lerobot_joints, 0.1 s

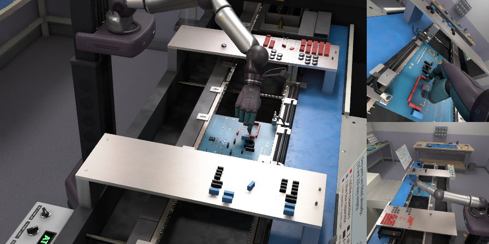R joints -1 79 -63 54 31 50 60, 654 -361 173, 0 -3 -100, 0 -100 3, 13, tips 15 27 125, 15 66 125, 7 44 73, -10 40 66, -21 39 59. Torso joints 744. Base. Camera 823 -1840 1196, -22 79 -57, 96 27 1
{"j1.pos": -1.0, "j2.pos": 79.4, "j3.pos": -62.6, "j4.pos": 53.8, "j5.pos": 30.5, "j6.pos": 49.8, "j7.pos": 59.8, "grip.pos": 13, "thumb_x.pos": 15.0, "thumb_y.pos": 27.3, "thumb_z.pos": 124.6, "index_x.pos": 14.8, "index_y.pos": 66.2, "index_z.pos": 125.1, "middle_x.pos": 6.5, "middle_y.pos": 43.9, "middle_z.pos": 73.3, "ring_x.pos": -9.8, "ring_y.pos": 39.9, "ring_z.pos": 65.7, "little_x.pos": -21.4, "little_y.pos": 38.6, "little_z.pos": 59.5, "t1.pos": 744.4, "forward.pos": 0.0, "left.pos": 0.0, "turn_left.pos": 0.0}

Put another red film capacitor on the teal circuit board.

{"j1.pos": -4.1, "j2.pos": 74.9, "j3.pos": -62.8, "j4.pos": 58.0, "j5.pos": 29.7, "j6.pos": 49.7, "j7.pos": 56.5, "grip.pos": 13, "thumb_x.pos": 15.7, "thumb_y.pos": 27.4, "thumb_z.pos": 124.5, "index_x.pos": 14.6, "index_y.pos": 65.9, "index_z.pos": 125.0, "middle_x.pos": 6.4, "middle_y.pos": 43.5, "middle_z.pos": 73.8, "ring_x.pos": -9.8, "ring_y.pos": 40.1, "ring_z.pos": 66.1, "little_x.pos": -21.2, "little_y.pos": 38.6, "little_z.pos": 59.5, "t1.pos": 744.4, "forward.pos": -0.2, "left.pos": -0.2, "turn_left.pos": 0.0}
